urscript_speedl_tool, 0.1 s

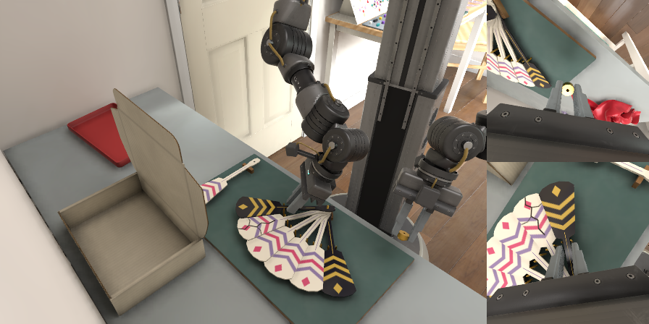R 85 652 610, -50 87 3, 7 0 100, 16. L 297 604 477, -34 88 -32, 87 16 -47, 20. Base. Camera 705, -3 64 77, 100 5 0

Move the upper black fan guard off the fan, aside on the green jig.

speedl(in_tool([0.000, 0.000, 0.000, 0.00, 0.00, 0.00]), a=5) # right
rq_move(255) # right
speedl(in_tool([0.000, 0.000, 0.000, 0.00, 0.00, 0.00]), a=5) # left
rq_move(254) # left
set_base([0.000, 0.000, 0.00])
